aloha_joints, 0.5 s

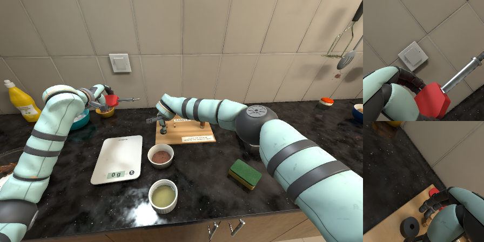R joints 96 19 -92 52 -122 57 -142, 655 26 41, -1 1 -100, 98 21 -1, 45, tips 13 11 105, 18 68 106, 4 69 106. L joints 49 33 -7 97 46 -78 50, 661 226 195, 51 -17 -85, -86 -1 -51, 46, tips 8 -11 104, 18 -69 105, 3 -70 105. Torso joints 269. Base. Head -6 33. Camera 135 -7 498, 77 -8 -63, -10 -100 1
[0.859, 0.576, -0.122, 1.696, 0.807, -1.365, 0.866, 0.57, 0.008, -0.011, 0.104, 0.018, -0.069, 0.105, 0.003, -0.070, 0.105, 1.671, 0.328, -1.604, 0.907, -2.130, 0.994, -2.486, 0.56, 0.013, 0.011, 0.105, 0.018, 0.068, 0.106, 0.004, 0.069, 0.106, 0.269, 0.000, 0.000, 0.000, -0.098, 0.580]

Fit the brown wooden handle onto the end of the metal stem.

[0.859, 0.576, -0.121, 1.697, 0.808, -1.366, 0.867, 0.38, 0.012, -0.041, 0.097, 0.017, -0.052, 0.103, 0.003, -0.058, 0.103, 1.641, 0.304, -1.611, 0.875, -2.139, 0.964, -2.475, 0.56, 0.013, 0.011, 0.104, 0.018, 0.069, 0.105, 0.004, 0.069, 0.106, 0.269, 0.000, 0.000, 0.000, -0.097, 0.580]
